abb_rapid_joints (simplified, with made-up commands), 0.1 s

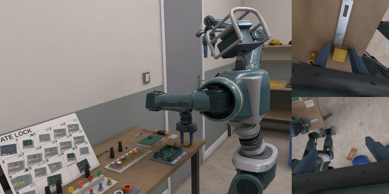R joints 7 139 21 90 -37 109 -163, 312 -358 504, 0 0 -100, 0 -100 0, 110. L joints 85 1 -110 98 82 -71 12, 337 -65 16, 0 0 -100, -100 -5 0, 44. Torso joints 437. Base. Camera -287 1182 595, 57 -79 -21, -82 -58 -5
T_ROB_R: MoveAbsJ [6.5,139.2,20.6,90.3,-37.0,109.3,-163.4], v10, fine, tool0;
T_ROB_R: g_MoveTo 110.0;
T_ROB_L: MoveAbsJ [84.9,1.4,-109.8,97.7,81.8,-70.9,11.5], v10, fine, tool0;
T_ROB_L: g_MoveTo 44.2;
Set_torso [437.4];
Set_base [0.0,0.0,0.0];

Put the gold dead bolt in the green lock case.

T_ROB_L: MoveAbsJ [84.6,1.4,-110.0,97.6,81.3,-70.7,11.6], v40, fine, tool0;
